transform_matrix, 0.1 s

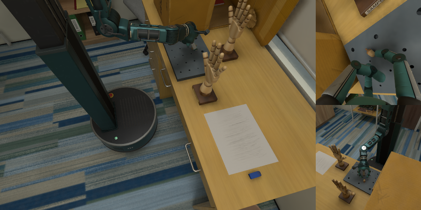R 505 19 824, 45 26 -85, -74 -44 -52, 39, tips 0 29 106, 24 14 152, -24 14 152. Base. Camera 163 -687 1512, 8 48 -87, 97 -23 -3
matrix: 0.509 -0.735 0.448 0.505 -0.861 -0.435 0.263 0.019 0.002 -0.520 -0.854 0.824; gripper: 0.039; thumb: 0.000 0.029 0.106; index: 0.024 0.014 0.152; middle: -0.024 0.014 0.152
base: 0.000 0.000 0.000

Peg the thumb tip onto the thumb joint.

matrix: 0.509 -0.731 0.454 0.511 -0.861 -0.433 0.267 0.021 0.001 -0.527 -0.850 0.814; index: 0.023 0.013 0.152
